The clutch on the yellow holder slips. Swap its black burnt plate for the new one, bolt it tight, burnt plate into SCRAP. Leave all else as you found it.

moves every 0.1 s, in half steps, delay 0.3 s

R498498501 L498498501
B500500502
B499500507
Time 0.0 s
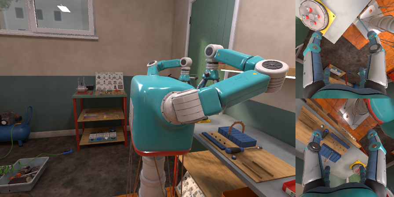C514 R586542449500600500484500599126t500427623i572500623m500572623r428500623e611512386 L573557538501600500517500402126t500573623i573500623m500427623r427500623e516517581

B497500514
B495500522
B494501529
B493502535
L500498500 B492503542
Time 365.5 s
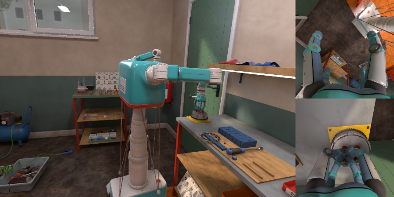C514 R611596550500600500573500568008t500488622i511500622m500510622r489500623e602523482 L525538645501600500537499407126t500573623i573500623m500427623r427500623e465507679

R496502501498608501500t500509495i487500493m500488493r514500492
R496500501500610500500i486500492m500487493r515500491
R496500501500610500500t500510494i485500491m500486491r516500490
R496500501500610500500t500511494i484500491m500485491r518500490
R496500501500610500500i483500490m500483490r519500489
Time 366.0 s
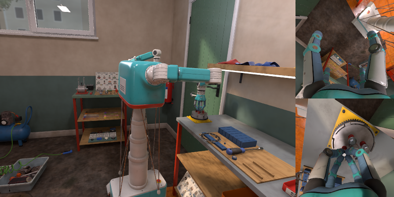C514 R611596550500600499596500472007t500489622i510500622m500510622r489500623e602523482 L526538645501600500537499407126t500573623i573500623m500427623r427500623e465507679

R496500501502610499500t500512493i482500489m500482489r520500488e501498502
R496502501502608499500t500513492i481500487m500481487r521500486
R497500503501608502500i479500487m500480487r522500486
R497500503501608502500t500514491i478500485m500479485r523500484
R497500503502610499500t500515490i477500484m500478484r524500483
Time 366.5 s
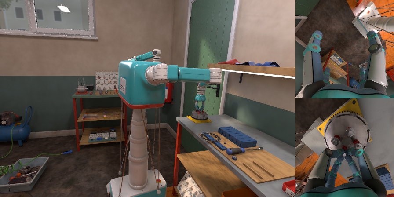C514 R611596550500600499524499403007t500490622i510500622m500510622r490500623e602523482 L525538645501600500537500407126t500573623i573500623m500427623r427500623e465508679

R497500503501610498500i476500483m500477483r525500482
R497500503500610500500t500516490i475500482m500476482r526500481
R499500502500608500500t500517489i474500481m500475481r527500480
R499500502502608499500i474500480m500474480r527500479e500498500
R499500502502610499500t500518488i473500479m500473479r528500478
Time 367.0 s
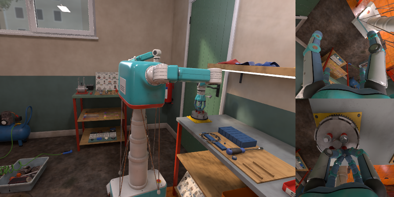C514 R611596550499600499422499438006t500490621i510500622m500510622r490500622e602523482 L525538645501600500537499407126t500573623i573500623m500427623r427500623e465508679

R499500504500610500500t500519487i472500478m500472478r529500477
R501500504499608498500
R501500502499610498500
R501500502499610498500
R501500502500610500500e500498500
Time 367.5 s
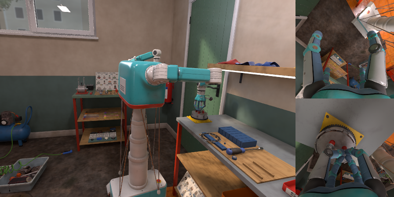C514 R611596550499600500403499525006t500490621i510500622m500510622r490500622e602523482 L525538645501600500537499407126t500573623i573500623m500427623r427500623e465508679

R501500502500608500500
R500500500499602498500
R500500500499564498500
hold
R500500500500504500500
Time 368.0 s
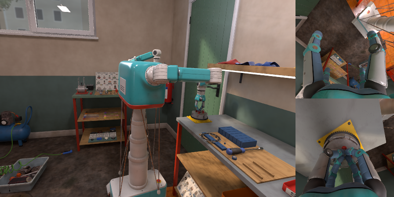C514 R611597550500600500470499595006t500490621i510500622m500510622r490500622e602523482 L525538645501600500537499407126t500573623i573500623m500427623r427500623e465508679

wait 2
R500498500t500518488r529500478
R500496500t500513491i479500485m500479485r522500484
R500494500t500503498i493500495m500493495r508500495
R500492500498492499500t500496501i504500500m500503500r497500500
R500492500499454498500t500495502i505500501m500505501r495500501
R498494499500414500500t500495502i506500502m500506502r495500501
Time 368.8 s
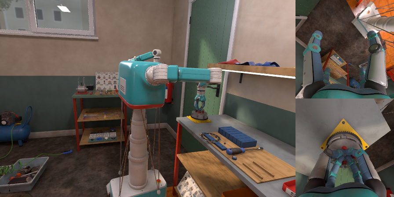C514 R611596550500600501480499598006t500490621i510500622m500510622r490500622e602522482 L526538646501600500537499407126t500573623i573500623m500427623r427500623e465508679

R498498499500396500500i504500502m500504502
R500498500500392500500t500499500i501500500r499500500
R500498500500392500500t500501500m500499500
R498498499500392500500i499500500m500499500
R498496499500390500500
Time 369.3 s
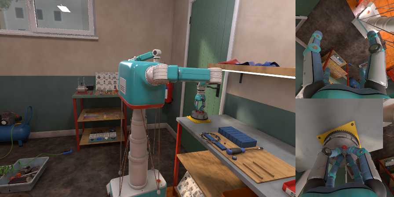C514 R611596550500600500425500566018t500484624i515500623m500515623r485500623e602522482 L526538645501600500537499407126t500573623i573500623m500427623r427500623e465508679

R498496501500392500500
R500498500500392500500
R499498498502392499500e501496502
R498496499502390499500
R498496501500390500500
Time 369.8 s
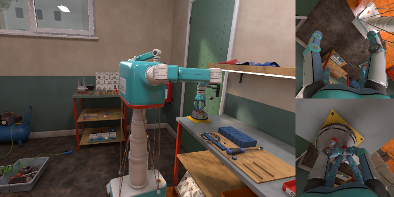C514 R611596550499600500405499469016t500485623i515500623m500515624r485500623e602523482 L526538646501600500537499407126t500573623i573500623m500427623r427500623e465508679

R498498501500392500500
R499498498500392500500
R499498498500390500500
R498496501500390500500
R498496501500392500500
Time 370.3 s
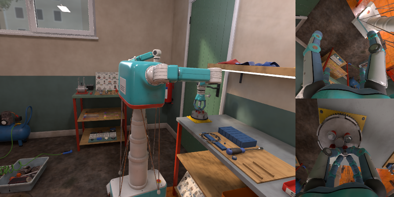C514 R611596550500600500478500402016t500485623i515500623m500515624r485500623e602523482 L526538646501600500537499407126t500573623i573500623m500427623r427500623e465508679

R498498501500392500500
R498498499500392500500
R499498498501392502500
R499498498501392502500
R500498500502392499500
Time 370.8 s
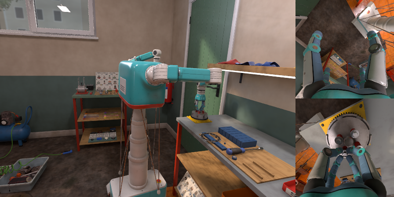C514 R611596550500600499573500432016t500485623i515500623m500515624r485500623e602523482 L526538646501600500537499407126t500573623i573500623m500427623r427500623e465508679

R498496501502392499500
R498496499500392500500
R499498498500392500500
R500498500500392500500
R500498500500390500500e499492504
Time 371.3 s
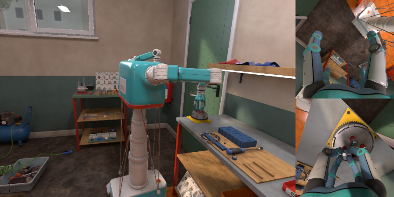C514 R611596550500600500593500538016t500485623i515500623m500515624r485500623e602523482 L526538646501600500537499407126t500573623i573500623m500427623r427500623e465508679

R498496499500398500500
R498496499500436500500
hold
hold
hold
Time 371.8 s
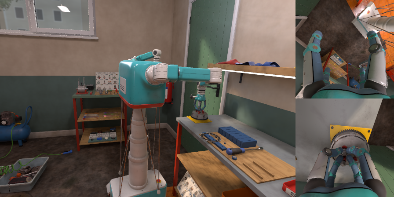C514 R611596550500600500531500595016t500485623i515500623m500515624r485500623e602522482 L526538646501600500537499407126t500573623i573500623m500427623r427500623e465507679

R498502501t500502499i498500499m500498499r501500500
R498506501500508500500t500510495i486500493m500485493r513500494
R498504501500546500500t500504500i496500500m500496500r503500500
R498500501500586500500t500504498i494500497m500494497r507500497
R498500499500604500500t500504498i494500497m500494497r507500497
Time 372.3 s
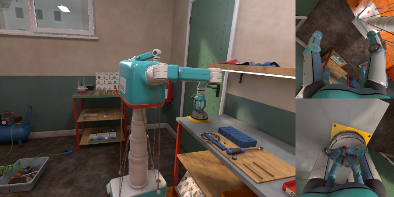C514 R611597550499600500530500595010t500488622i511500622m500511622r487500622e602523482 L526538646501600500537499407126t500573623i573500623m500427623r427500623e465507679

R498502499500610500500t500508496i491500495m500491495r510500495
R498502499500610500500i489500494m500490494r511500494
R498500499500610500500t500509496i488500494m500488494r512500494
R498500501500610500500t500509495i487500493m500487493r514500493
R496502501500610500500t500510495i486500492m500486492r515500492
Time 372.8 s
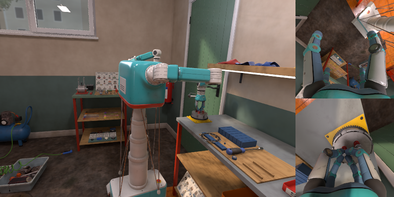C514 R611597550500600500594500533007t500489622i510500622m500510622r489500622e602523482 L526538645501600500537499407126t500573623i573500623m500427623r427500623e465507679

R496502501500610500500t500511494i485500491m500485491r516500491
R496502501500608500500i483500490m500483490r517500490
R496502501500608500500t500512493i482500489m500482489r518500489e500498500
R496502501501610502500t500513492i481500488m500481488r520500488
R496502501501610502500t500514492i480500487m500480487r521500487
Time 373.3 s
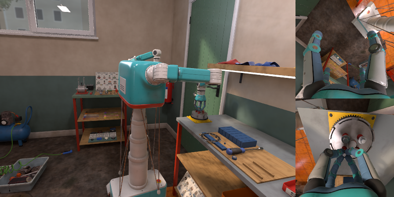C514 R611597550500600499576499435007t500489622i510500622m500510622r489500622e602524482 L526538645501600500537499407126t500573623i573500623m500427623r427500623e465507679

R497502503500608500500t500515491i479500486m500479486r522500486
R497500503500608500500i478500485m500478485r523500485
R497500503502610499500
R497502503502610499500r522500486
R499502502500608500500i479500486m500479486
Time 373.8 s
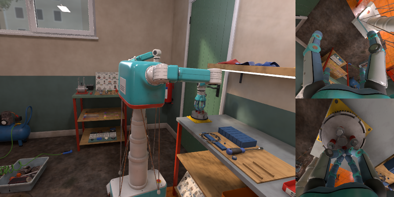C514 R611597550500600499483499401006t500490622i510500622m500510622r489500623e602524482 L525538645501600500537499407126t500573623i573500623m500427623r427500623e465508679

R499500502500610500500e500498506
R499500502500610500500t500514491r521500486
R499500502502608499500
R499500502502608499500
R501500502500610500500
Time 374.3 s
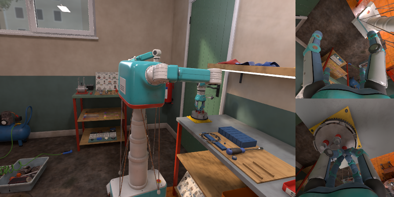C514 R611597550499600499407499465006t500490622i510500622m500510622r489500622e602523482 L525538645501600500537499407126t500573623i573500623m500427623r427500623e465507679

R501500502499610498500
R501500502499610498500
R501500502500608500500
R500500500500608500500e500498500
R500500500499602498500
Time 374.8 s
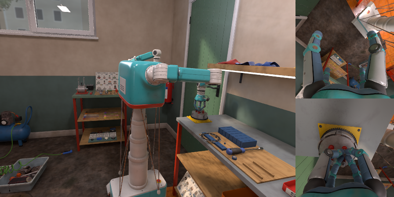C514 R611597550500600500422500562006t500490622i510500622m500510622r489500622e602524482 L525538645501600500537499407126t500573623i573500623m500427623r427500623e465507679

R500500500499564498500
R500500500500522500500t500515491i478500485m500479485r522500485
hold
hold
R500498500t500513492i480500487m500481487r520500487
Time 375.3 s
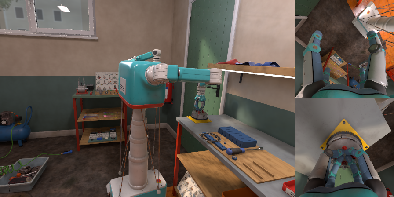C514 R611597550500600500480500598006t500490622i510500622m500510622r489500622e602523482 L525538645501600500537499407126t500573623i573500623m500427623r427500623e465507679

R500496500t500506496i489500494m500490494r511500494
R500494500t500498500i500500499m500501499r501500499
R500492500500492500500t500496501i505500501m500505501r496500501
R499492498500458500500t500496501i505500501m500506501
R498496499500422500500t500497501i505500501r496500501
R498498499500404500500i502500500m500502500r498500500
R498498501500402500500
R498498501500402500500t500501500
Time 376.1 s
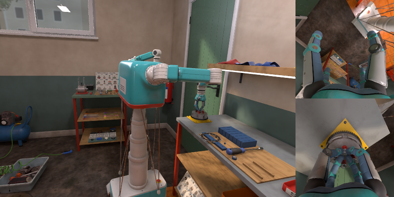C514 R611596550499600500459500591015t500486623i514500623m500514623r486500623e602523482 L526538646501600500537499407126t500573623i573500623m500427623r427500623e465507679

R498498499502402499500
R499498498502400499500
R500498500500402500500
R498496501500402500500
R498496501500400500500
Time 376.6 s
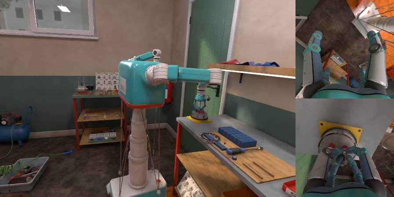C514 R611596550499600500402499521016t500486623i515500623m500515623r485500623e602524481 L526538646501600500537499407126t500573623i573500623m500427623r427500623e465507679

R499498498500400500500
R499498498502402499500
R498498499502400499500
R498496501500400500500
R498496501500402500500
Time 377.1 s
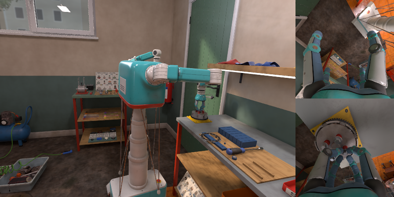C514 R611596550499600500426499433015t500486623i515500623m500515623r485500623e602524482 L526538646501600500537499407126t500573623i573500623m500427623r427500623e465507679

R500498500500402500500
R499498498500402500500
R498498499500408500500
R498496499502444499500
R498496499502480499500
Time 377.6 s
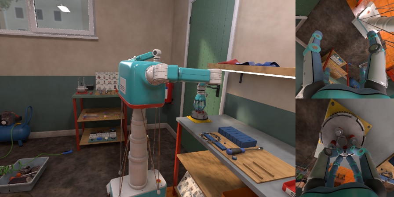C514 R611596550499600499520499402015t500486623i515500623m500515623r485500623e602524482 L526538646501600500537499407126t500573623i573500623m500427623r427500623e465507679

R500498500
R500498500
Rt500503499i497500500m500497500r504500500
R498502499t500503499i496500500m500496500e501496502
R499506498500506500500t500502500i497500500m500498500r502500500
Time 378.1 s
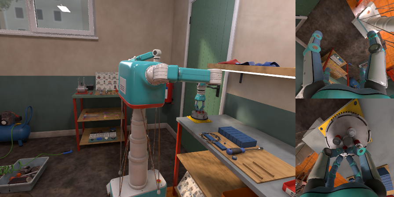C514 R611596550500600500545500410015t500486623i515500623m500515623r485500623e602524481 L526538646501600500537499407126t500573623i573500623m500427623r427500623e465507679

R500504500500542500500t500508496i489500494m500489494r511500494
R498500501500580500500t500506497i492500495m500492496r509500495
R498500501500596500500i493500497r508500496
R498500501500600500500t500505498i493500496m500492496r508500496
R498500501500600500500t500506497i491500495m500491495r510500495
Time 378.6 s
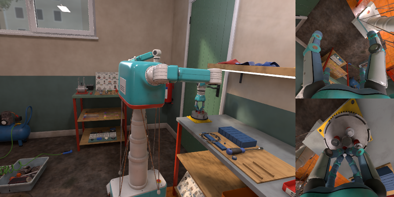C514 R611597550500600500524500403008t500490622i511500622m500511622r489500622e602524482 L525538645501600500537499407126t500573623i573500623m500427623r427500623e465508679

R498500501500600500500t500507497i490500495m500489495r511500495
R498500501500600500500t500508496i489500494m500488494r512500493
R498500501500600500500i488500493m500487493r513500492
R498502501500600500500t500509495i486500492m500486492r515500492
R498500501500600500500t500510494i485500491m500484491r516500491e499498504
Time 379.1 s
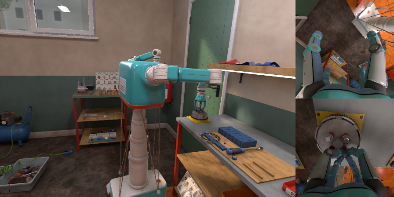C514 R611597550500600500436500423007t500491622i511500622m500511622r489500622e602524482 L526538645501600500537499407126t500573623i573500623m500427623r427500623e465508679

R498500501500600500500t500511494i484500490m500483490r517500490
R498502501500600500500t500511493i483500489m500482489r518500489
R498500501500600500500t500512492i481500488m500481488r519500487
R498500501500600500500t500513492i480500487m500480487r520500487
R498500501500598500500t500514491i479500486m500479486r521500485
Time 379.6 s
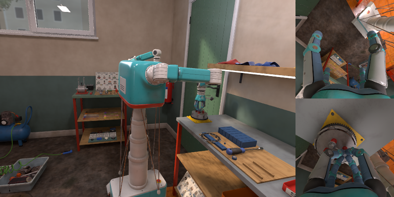C514 R611597550500600500400500507006t500491622i511500622m500511622r489500622e602524482 L525538645501600500537499407126t500573623i573500623m500427623r427500623e465507679

R499500502500598500500i478500485m500478485r522500485
R499500502500600500500t500515490i477500484m500477484r523500484
R499500502500592500500t500516490i476500483m500476483r524500483e501496502
R498500501500556500500t500517489i475500482m500475482r525500482
R498500501500520500500
